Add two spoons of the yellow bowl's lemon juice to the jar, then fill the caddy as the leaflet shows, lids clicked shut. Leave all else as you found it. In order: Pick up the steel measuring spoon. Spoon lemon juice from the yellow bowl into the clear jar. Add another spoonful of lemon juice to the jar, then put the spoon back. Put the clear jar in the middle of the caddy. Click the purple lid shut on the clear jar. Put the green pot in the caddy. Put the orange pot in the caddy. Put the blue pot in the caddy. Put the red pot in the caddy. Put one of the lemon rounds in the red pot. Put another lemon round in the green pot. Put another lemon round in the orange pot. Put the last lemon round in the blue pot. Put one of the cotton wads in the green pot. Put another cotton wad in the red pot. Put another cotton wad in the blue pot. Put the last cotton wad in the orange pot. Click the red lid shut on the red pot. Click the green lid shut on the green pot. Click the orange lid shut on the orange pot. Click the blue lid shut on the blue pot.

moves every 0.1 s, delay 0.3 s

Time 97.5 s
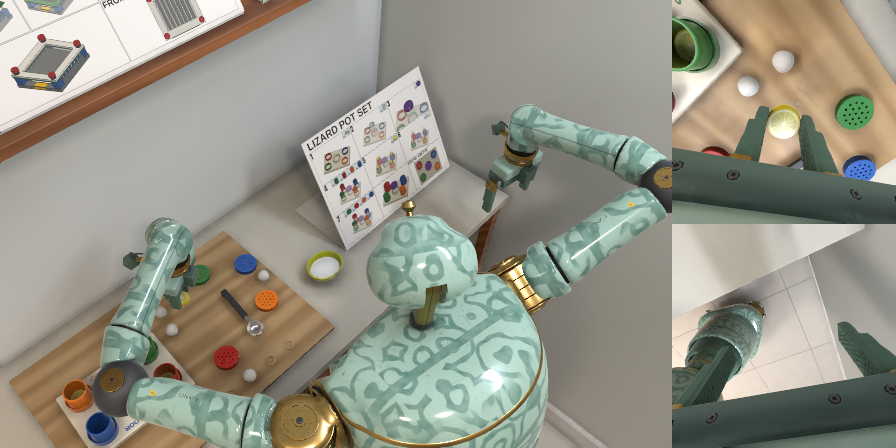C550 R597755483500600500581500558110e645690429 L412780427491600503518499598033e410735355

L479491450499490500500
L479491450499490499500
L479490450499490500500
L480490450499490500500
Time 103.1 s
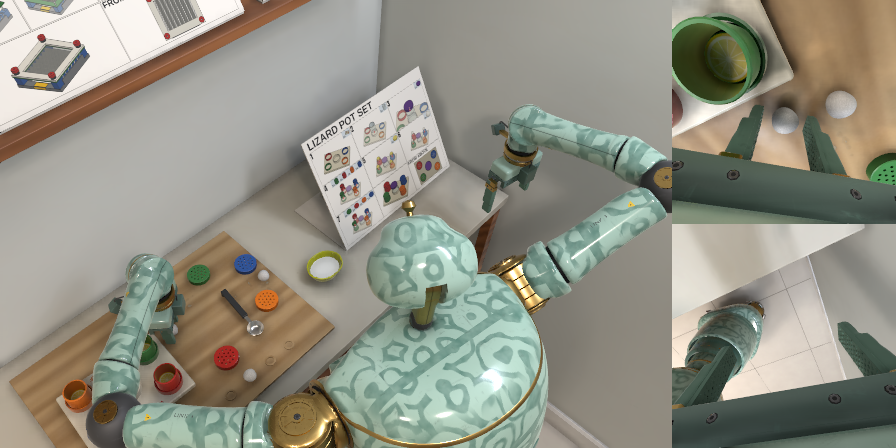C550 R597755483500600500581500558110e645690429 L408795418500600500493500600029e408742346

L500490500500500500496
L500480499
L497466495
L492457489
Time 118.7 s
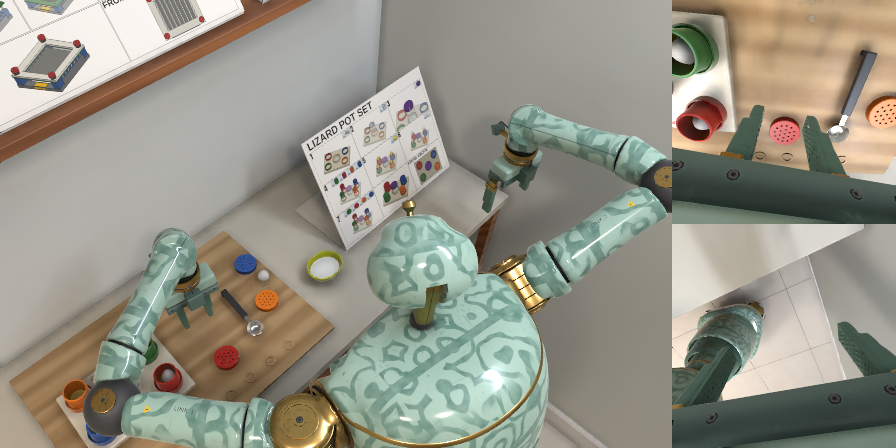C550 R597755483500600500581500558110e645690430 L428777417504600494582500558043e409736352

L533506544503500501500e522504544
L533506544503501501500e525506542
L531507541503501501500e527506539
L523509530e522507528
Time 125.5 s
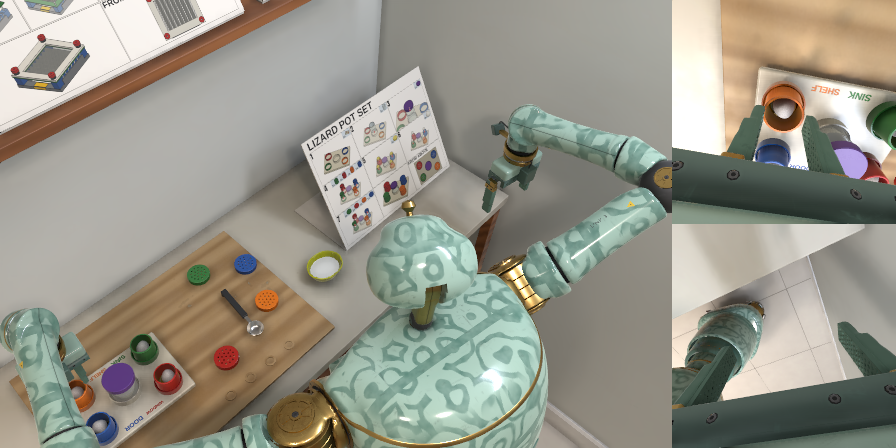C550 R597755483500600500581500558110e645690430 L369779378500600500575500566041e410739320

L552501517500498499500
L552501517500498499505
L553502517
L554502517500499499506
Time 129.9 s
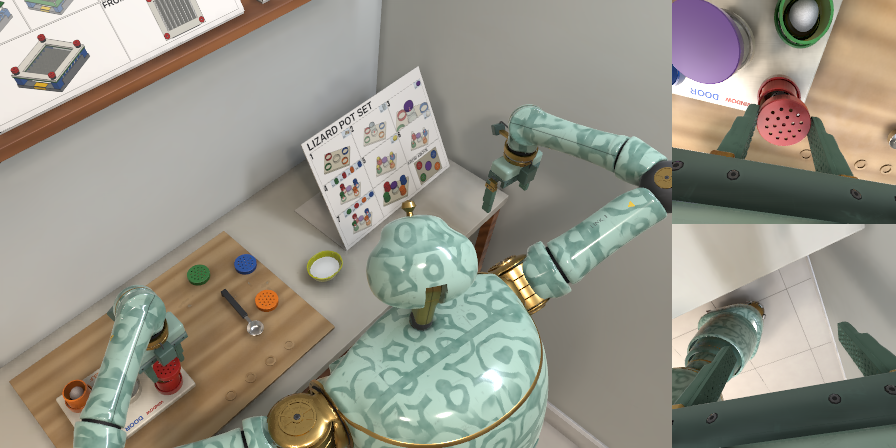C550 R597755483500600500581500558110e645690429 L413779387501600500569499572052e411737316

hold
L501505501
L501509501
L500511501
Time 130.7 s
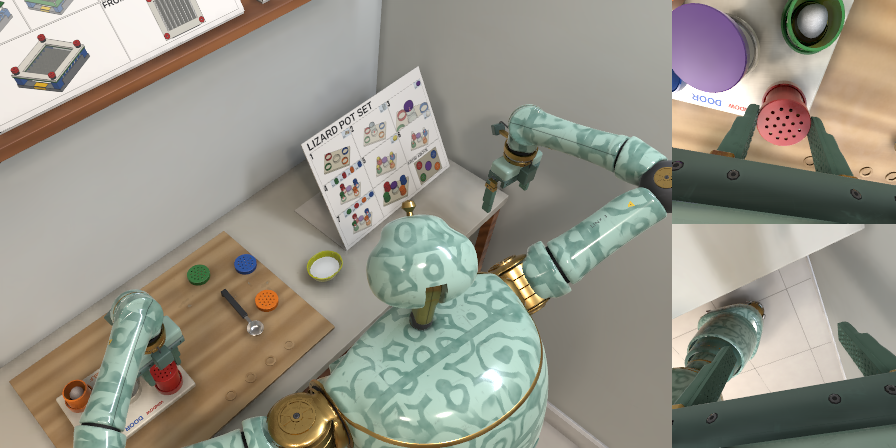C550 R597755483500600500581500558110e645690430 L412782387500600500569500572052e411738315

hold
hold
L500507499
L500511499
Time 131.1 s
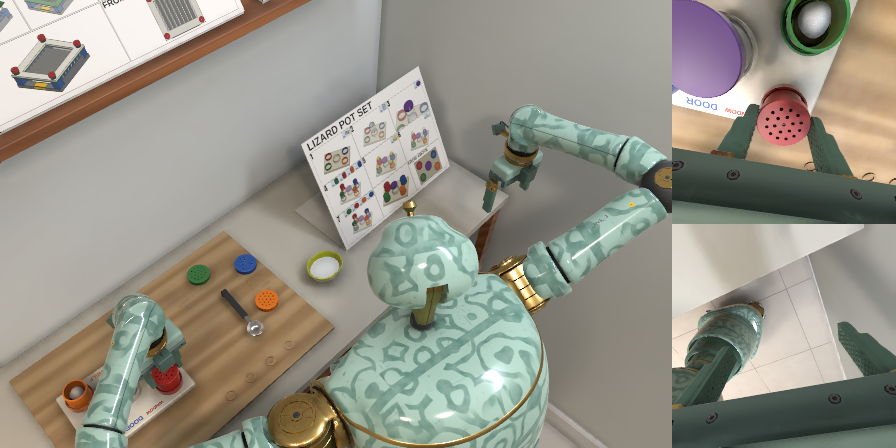C550 R598755483500600500581500558110e645690429 L412784387500600500569500572052e411738315

L500512499
L500510500
L500504500
L500498500
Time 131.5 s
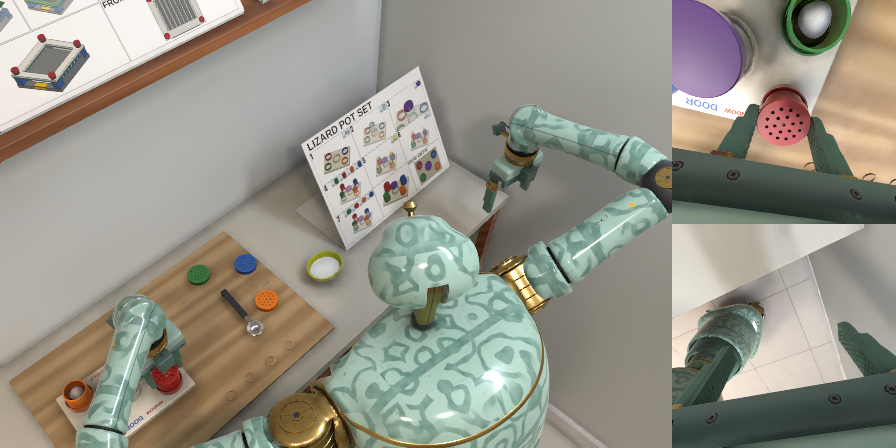C550 R598755483500600500581500558110e645690430 L412785387499600501569500572052e411739315

L500499500
L501501500
L501502499
hold
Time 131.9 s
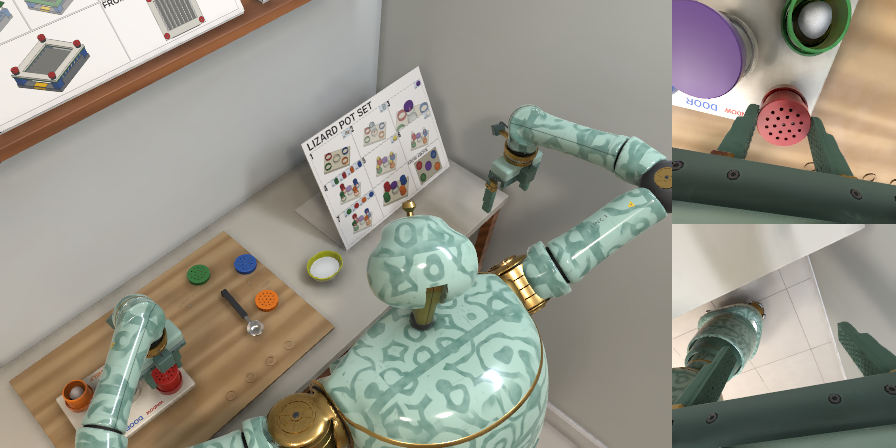C550 R597755483500600500581500558110e645690430 L412784387500600500569500572052e411739315

hold
L501501499499500500512
L501499500
L501492500
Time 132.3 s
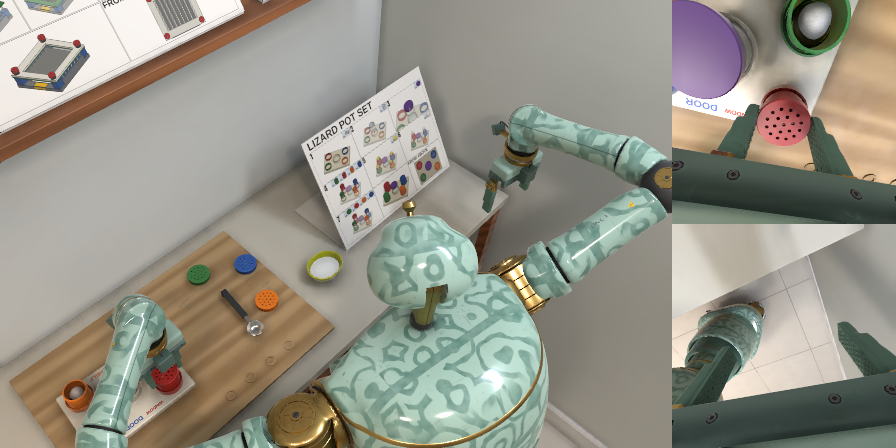C550 R597755483500600500581500558110e645690429 L412785387500600501569500572052e411739315

L500483504500501499500
L501480519
L503483534500501500500
L504494546500502500500e493505548
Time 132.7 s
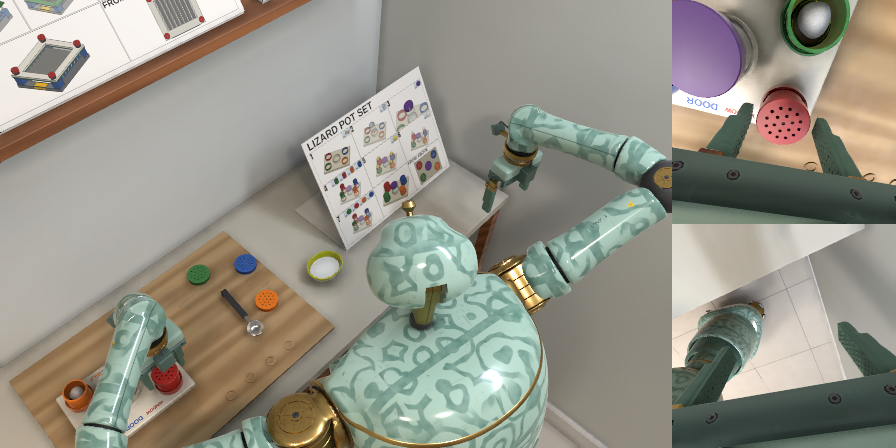C550 R597755483500600500581500558110e645690430 L412783387499600500569501572064e411738316

L504504550500503500503e496509552
L504509551e500510552
L504509552501502501503
L504509552501502501500
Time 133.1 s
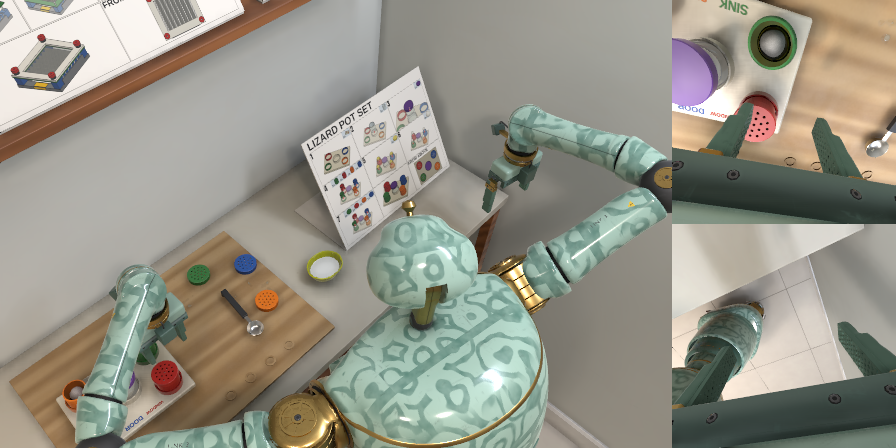C550 R597755483500600500581500558110e645690430 L413777400500600500571500571064e408738330

L504509552501503501500
L503509552
L503510551501502500503
L504509551501502500500
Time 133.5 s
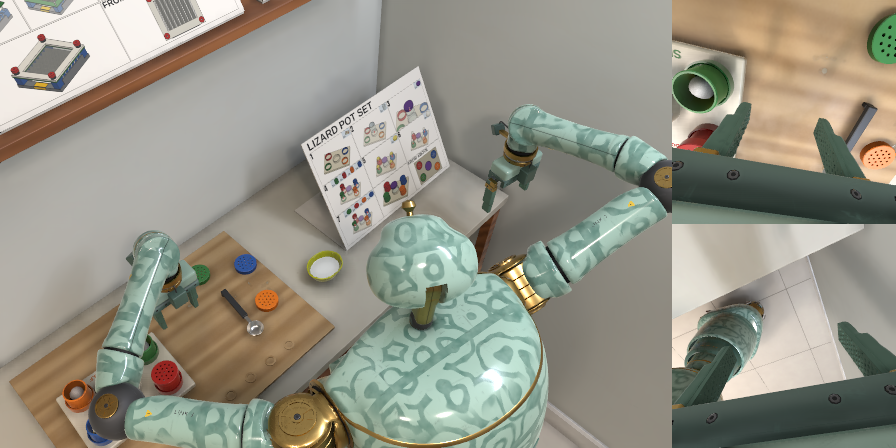C550 R597755483500600500581500558110e645690430 L415781422500600499573500568069e409741352

L504509549501502501500
L502507538501502501500
L501504524
L500502511502501501500
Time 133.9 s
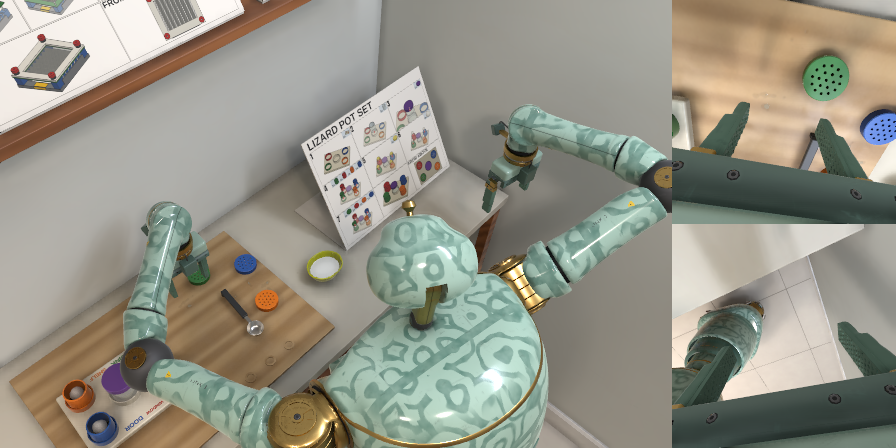C550 R597755483500600500581500558110e645690430 L416785445501600499575500566072e418743374

hold
hold
hold
L500503500
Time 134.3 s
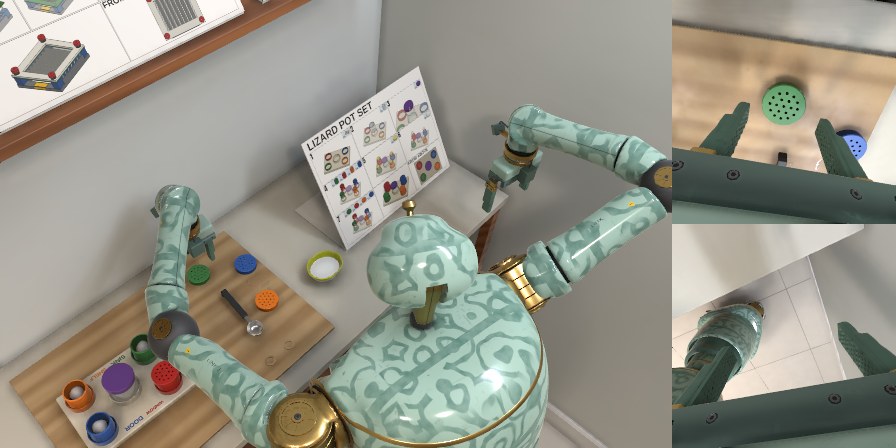C550 R597755483500600500581500558110e645690430 L417787457501600499577500564072e425743386

L500508500
L499515500
L499520499
L500517499
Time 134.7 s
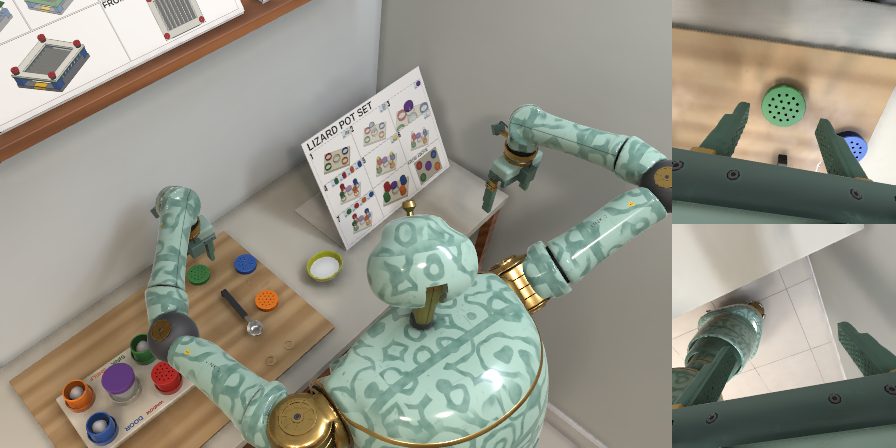C550 R597755483500600500581500558110e645690430 L417788457500600500577500564072e425744386

L500511500
L500505500
hold
hold
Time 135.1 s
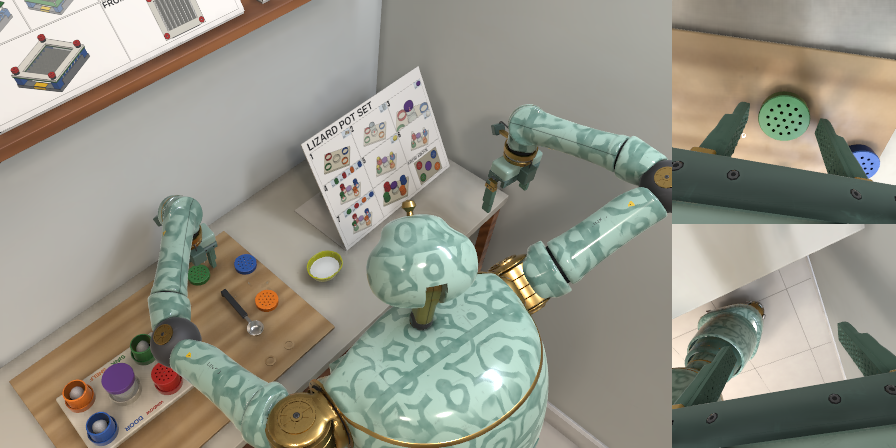C550 R597755483500600500581500558110e645690430 L417795457500600500577500564072e426748385

L500500499500500500460
L500500499500500500460
L500499500500500500460
L500499500500500500490
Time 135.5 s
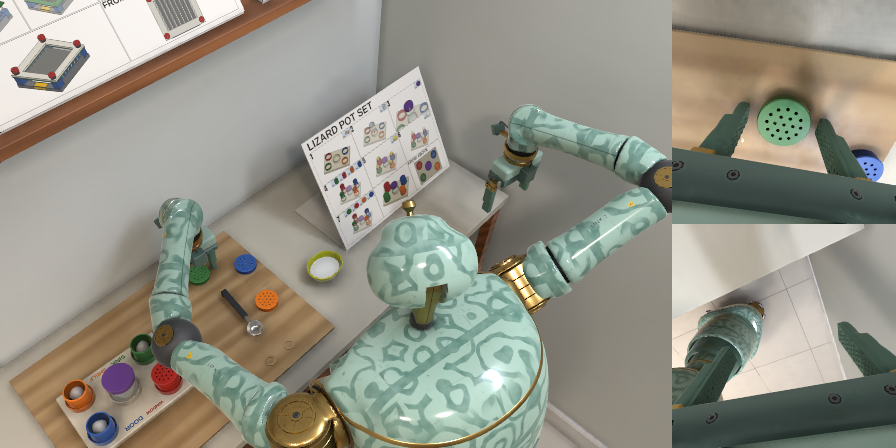C550 R597755483500600500581500558110e645690430 L417797457500600500577500564072e426749385

L500498499500500500490
L500492497500500500490
L497485492
L492480478500499500500
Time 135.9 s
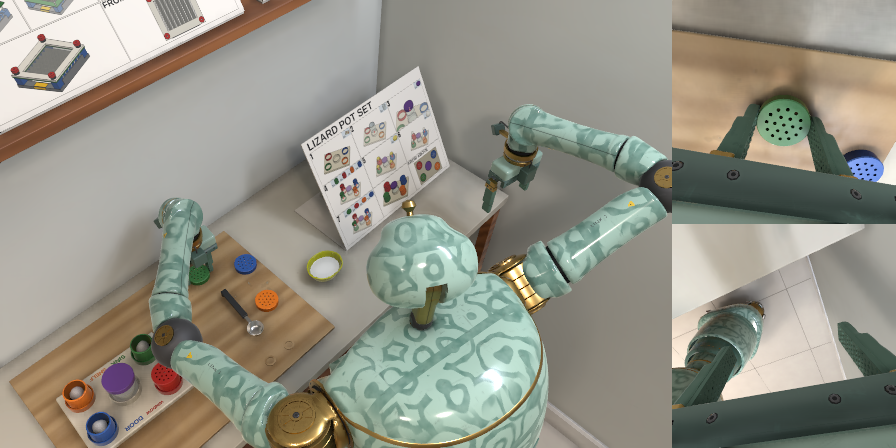C550 R597755483500600500581500558110e645690430 L417797457500600500577500564053e426749385

L487479464500498500500
L483480456e476495459
L482482453499499499500e478495457
L483484452499499499500e481493457
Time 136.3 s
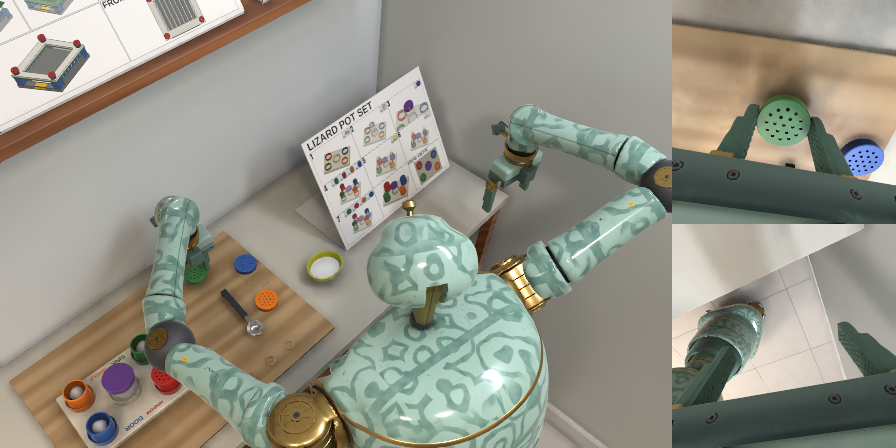C550 R597755483500600500581500558110e645690430 L415791452500600500576500565053e422747381

L482484452499498500500
L482483452
L482484452499498499500
L482486453
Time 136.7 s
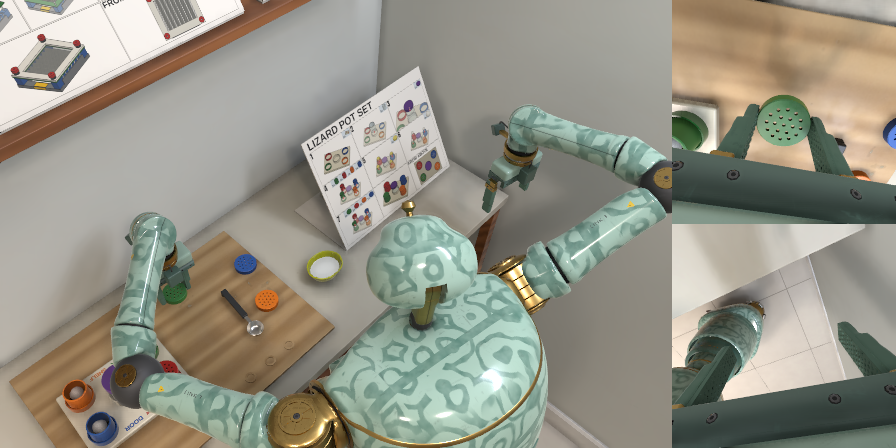C550 R597755483500600500581500558110e645690429 L408784433500600501575500566053e412744362

L483490456
L488499469499499500500
L494508483
L498508493
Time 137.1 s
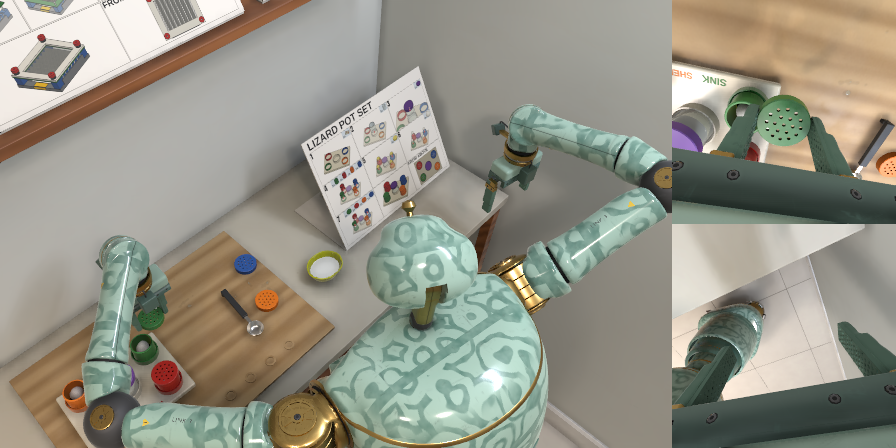C550 R597755483500600500581500558110e645690429 L400777413500600501573500568053e408740343

hold
hold
hold
L500505500
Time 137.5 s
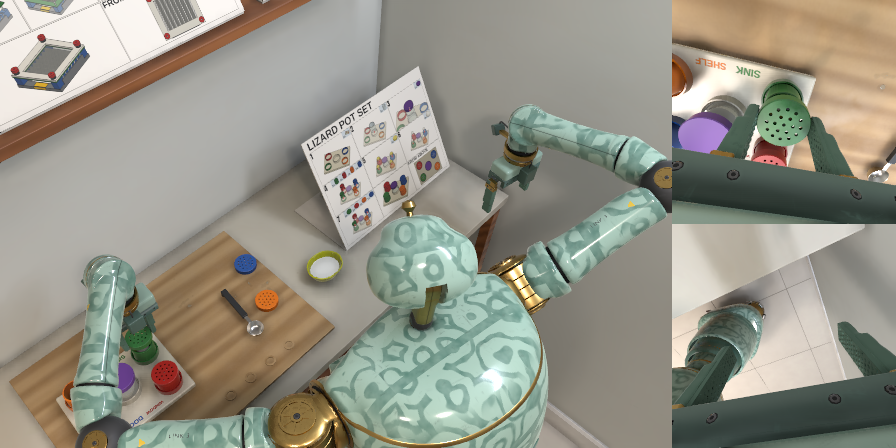C550 R597755483500600500581500558110e645690429 L397778404500600500573500569053e408740334

L500510500
L500512499
L500511499
L500509500
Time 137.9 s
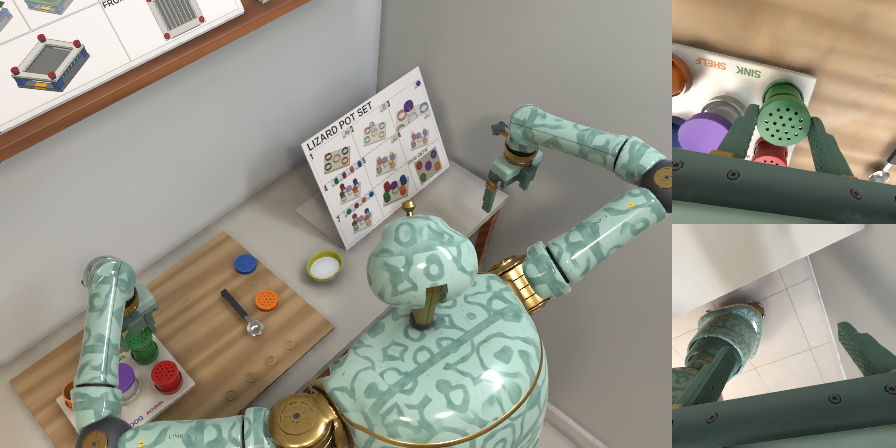C550 R597755483500600500581500558110e645690429 L397779404500600500573500569053e408741334

L500507500
hold
hold
hold
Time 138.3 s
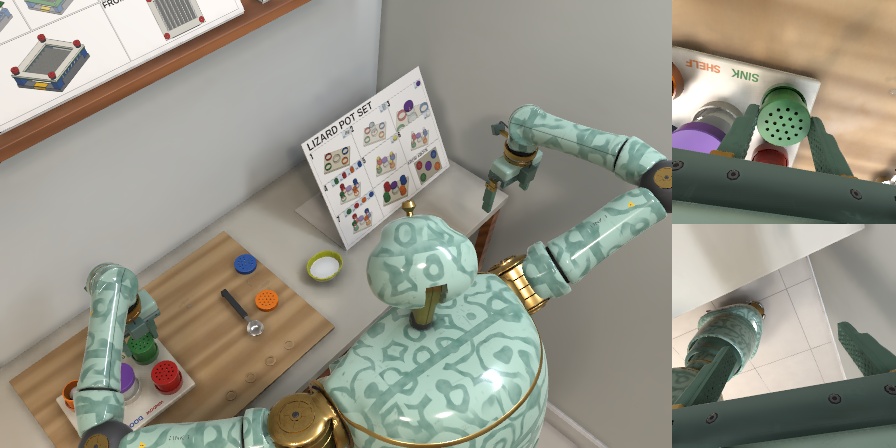C550 R597755483500600500581500558110e645690429 L396784404500600500573500569053e408743334

L500507499
L500511499
L500512499
L500510500
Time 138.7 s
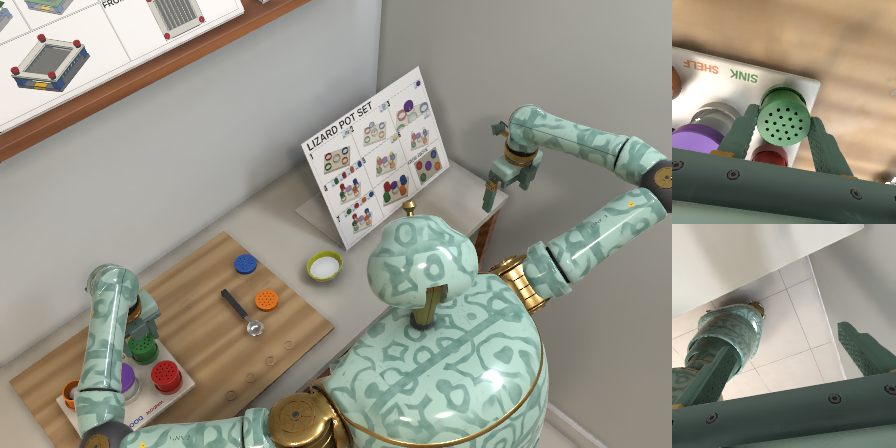C550 R597755483500600500581500558110e645690430 L396784404500600500573500569053e408743334

L500504500
L500498499
L500499499
L500501500
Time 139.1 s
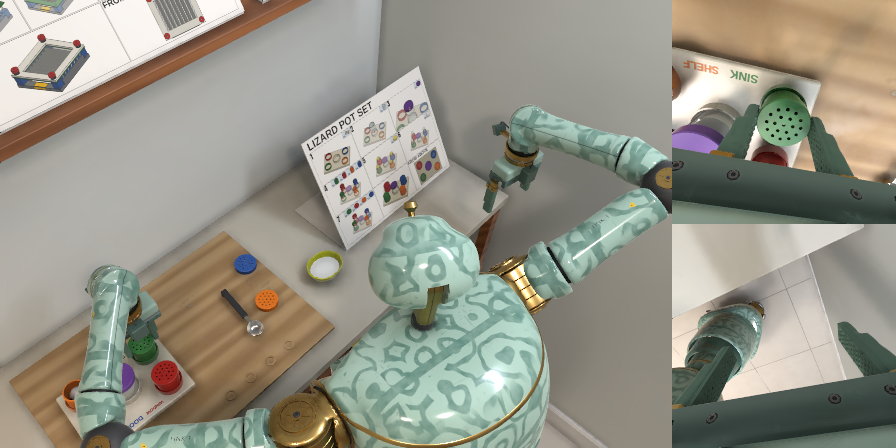C550 R598755483500600500581500558110e645690430 L396785404499600501573500569053e408743334

L501501500
hold
hold
L501500500500500499511
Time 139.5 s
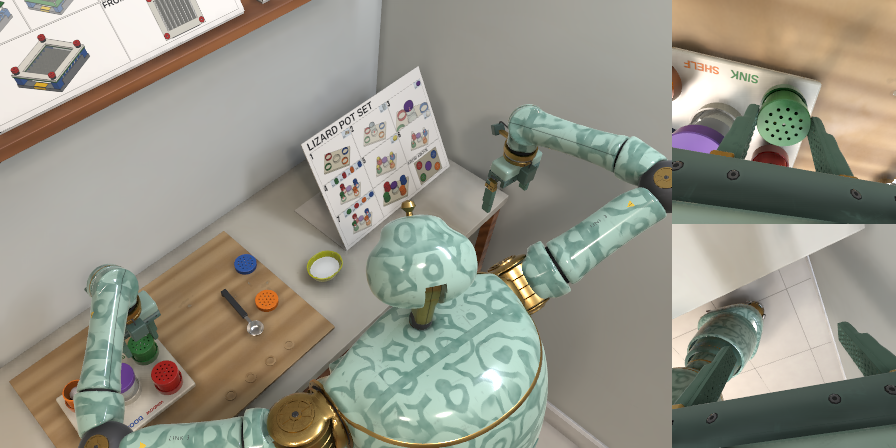C550 R597755483500600500581500558110e645690429 L396785404500600500573500569053e408743334

L501498500
L501491500
L504483502
L518481509
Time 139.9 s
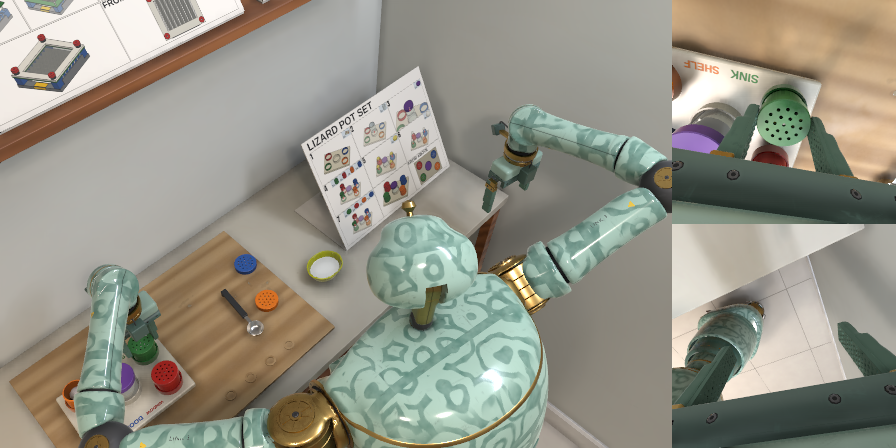C550 R597755483500600500581500558110e645690429 L396785404500600500573500569053e408743334

L532484517500500500503e499493517
L541493523500499500500e500499523
L545503525
L547509525
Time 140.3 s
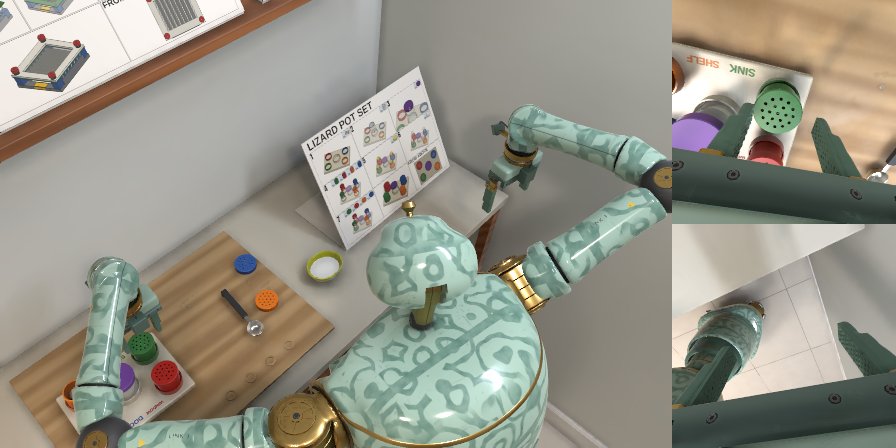C550 R597755483500600500581500558110e645690429 L400779406500600500573500569064e408740335

L547509525
L547509525500499500500
L546509525500499500504
L546509526e511506537
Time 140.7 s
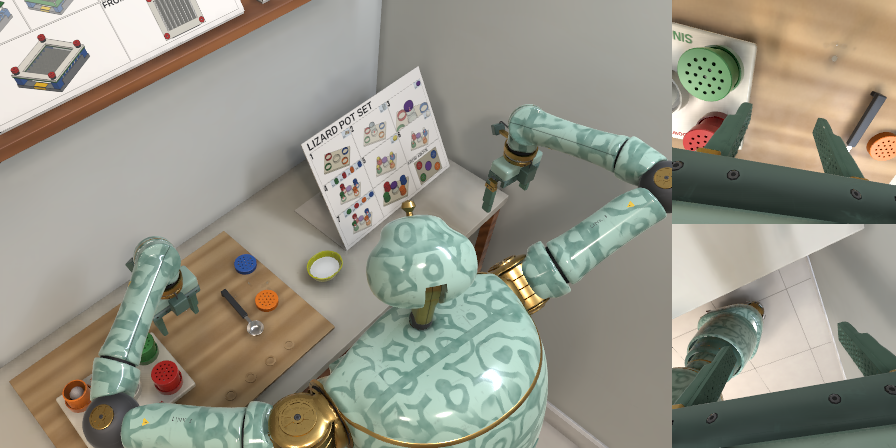C550 R597755483500600500581500558110e645690429 L418779416500600500572500569067e408740346

L546509526e514509538
L546509525
L543508523501499499500
L533505518
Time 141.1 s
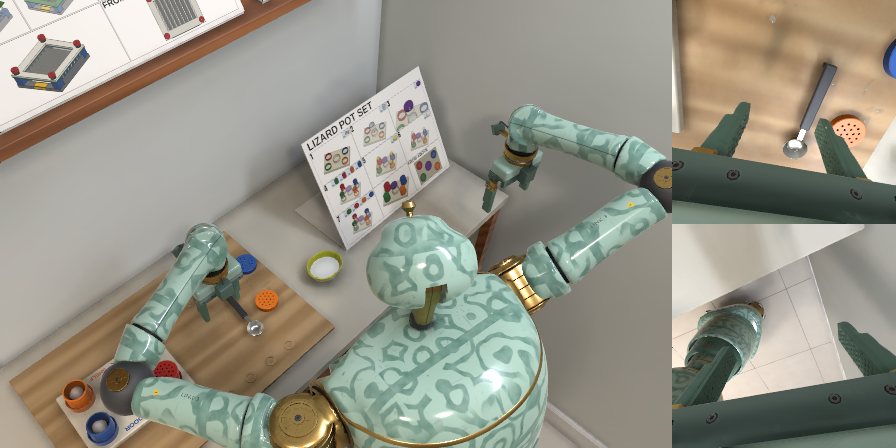C550 R597755483500600500581500558110e645690429 L438783427499600499571501570071e412741362

L522504512
L511502506
hold
hold
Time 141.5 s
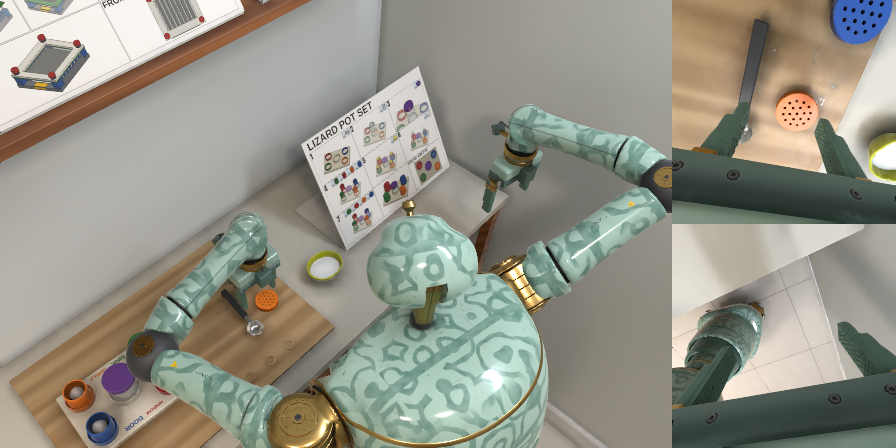C550 R597755483500600500581500558110e645690430 L456787437500600500571500571071e419742377

hold
L500503499
L500508499
L499515500
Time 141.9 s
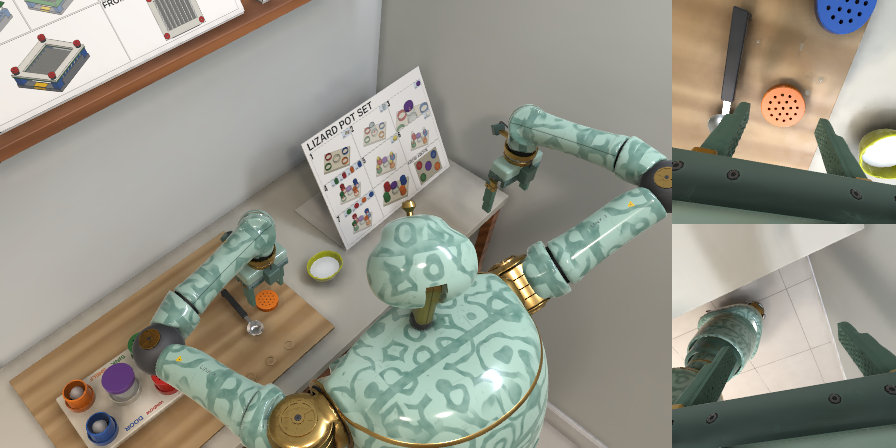C550 R597755483500600500581500558110e645690430 L459787439500600500571500571071e420743379

L499519500e502517499
L500517499e502516499
L500511499
L500505500
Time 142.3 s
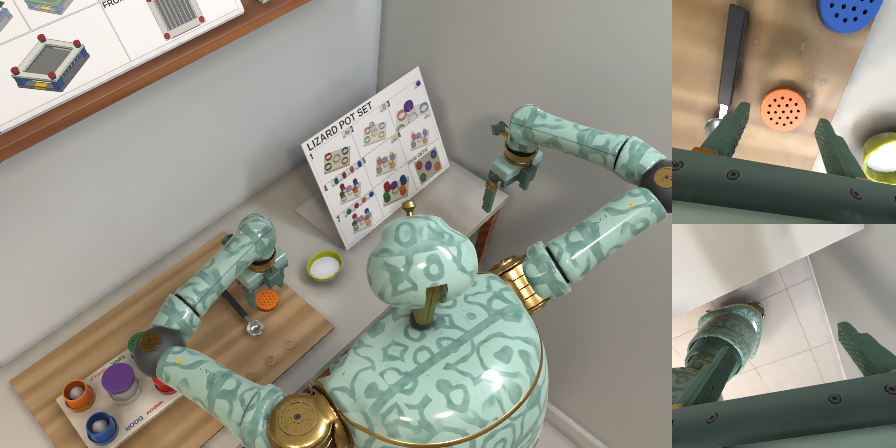C550 R597755483500600500581500558110e645690429 L459791439500600500571500571071e420745378

hold
hold
L501500499500500500460
L501500499500500500460
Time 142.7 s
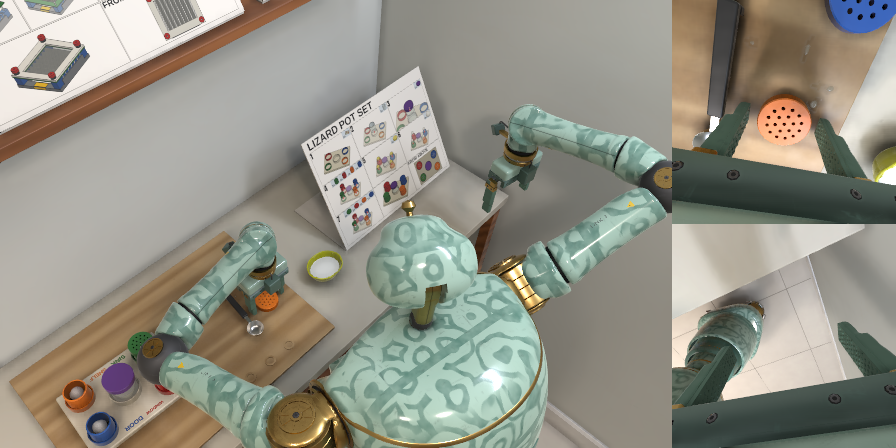C550 R597755483500600500581500558110e645690429 L459797439500600500571500571071e421750378

L500499500500500500460
L500499500500500500490
L500498499500500500490
L499491498500500500490
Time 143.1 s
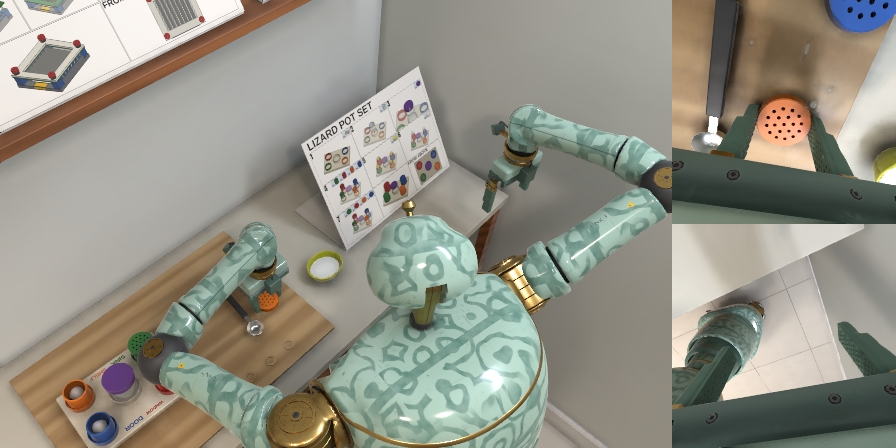C550 R597755483500600500581500558110e645690429 L459797439500600500571500571053e421750378

L495483496
L482478488
L469477479500499501500
L461481473500498500500e482490464
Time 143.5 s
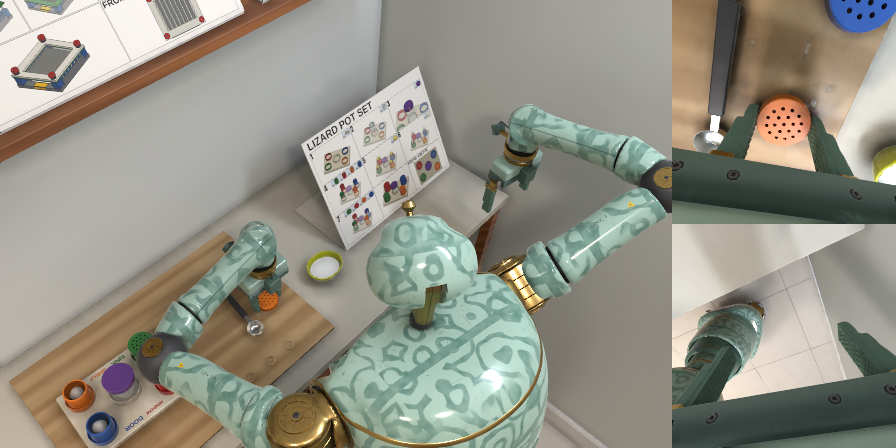C550 R597755483500600500581500558110e645690429 L459795439500600500571500571053e420749378

L458486471e484495461
L456489470499499500500e486495460
L456489469499498501500e488494459
L456489470
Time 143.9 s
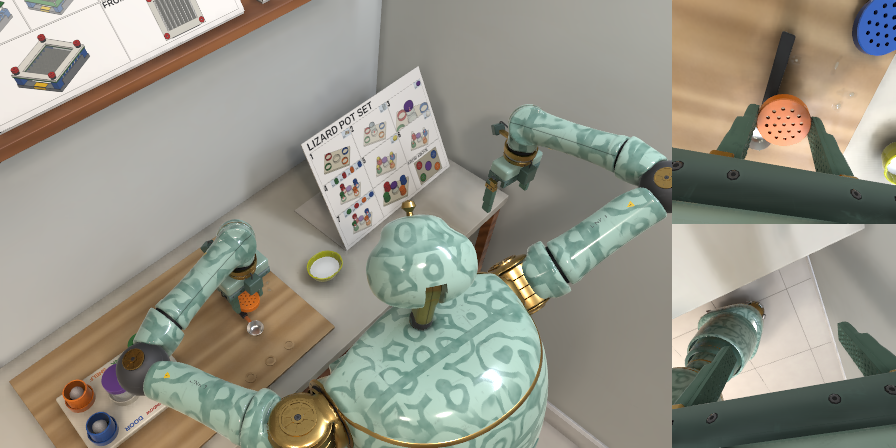C550 R597755483500600500581500558110e645690429 L447786431500600501570499572053e414743367

L456489470499498500500
L456488470
L456488470500499500500
L457489470500498500500
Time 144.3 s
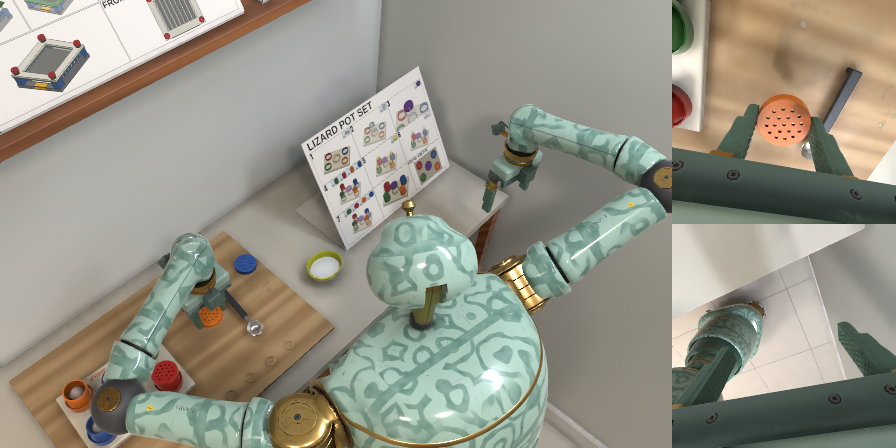C550 R597755483500600500581500558110e645690429 L429781418500600501568500573053e409741350

L457489470
L456488470499498501500
L457488471
L457489471500498501500
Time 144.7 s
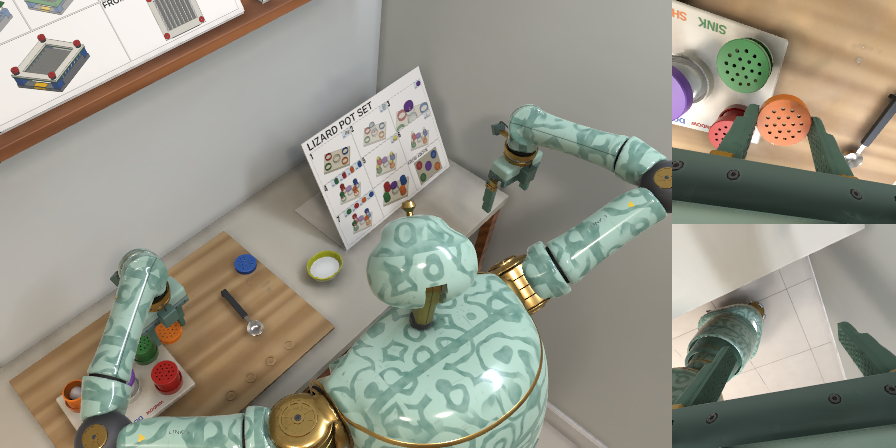C550 R597755483500600500581500558110e645690429 L410776405501600501567499575053e408738334

L457489470
L457489470
L457491472499498501500
L463505476
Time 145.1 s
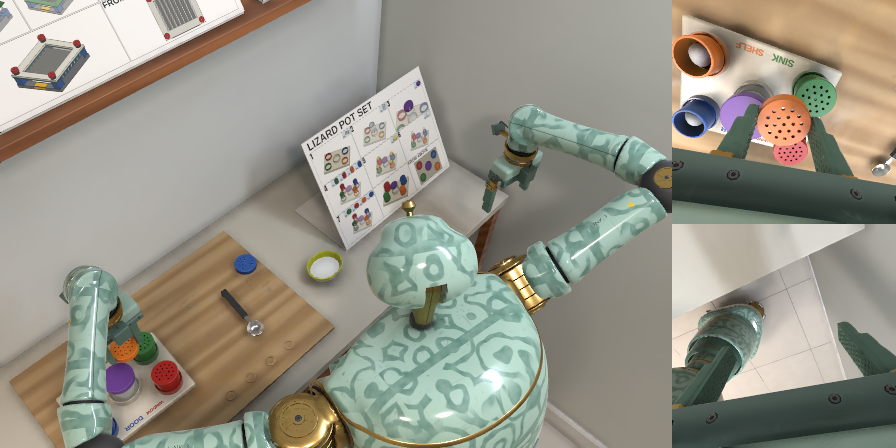C550 R597755483500600500581500558110e645690429 L391772392500600501565499576053e409736325

L471520480
L483525488500499501500e501513496
L494521496
L500512500
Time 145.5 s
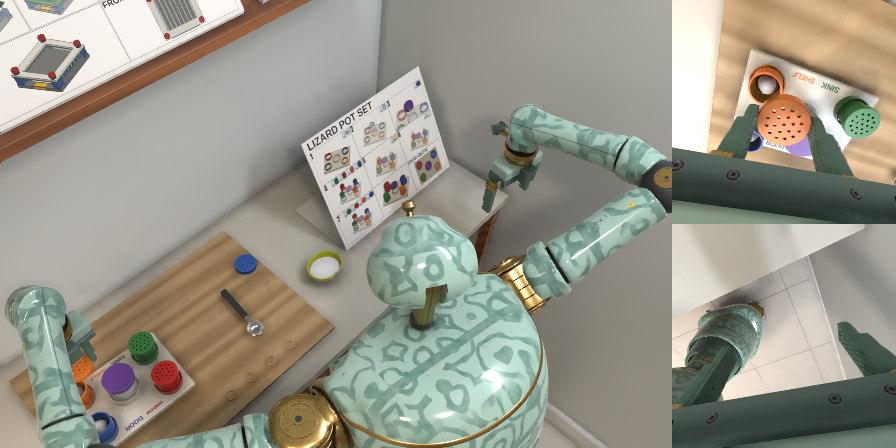C550 R597755483500600500581500558110e645690429 L373770380501600500563499577053e409735321

L501504501
hold
L500500500
L500500500
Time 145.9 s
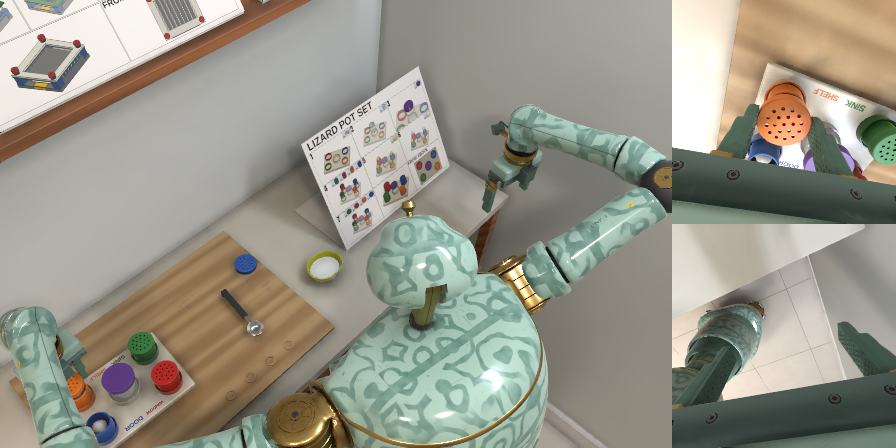C550 R597755483500600500581500558110e645690429 L368778377500600500563500578053e410739320

L501505500
L501510500
L501512500
L500512500
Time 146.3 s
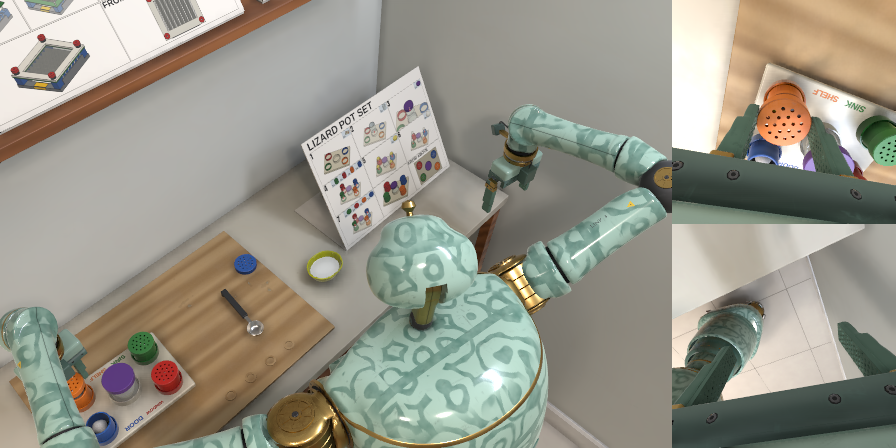C550 R597755483500600500581500558110e645690430 L368778377500600500563500578053e410739320

L500510500
L501507500
hold
hold
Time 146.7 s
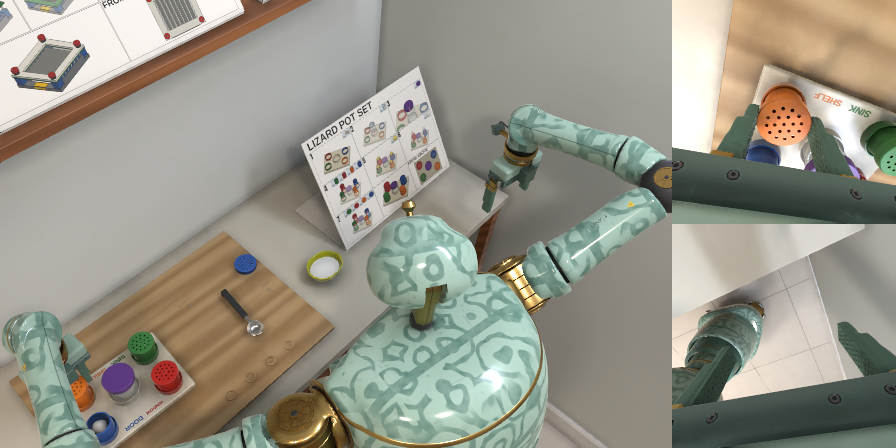C550 R597755483500600500581500558110e645690430 L369783377500600500563500578053e410741319

hold
L500507500
L500511500
L500512500
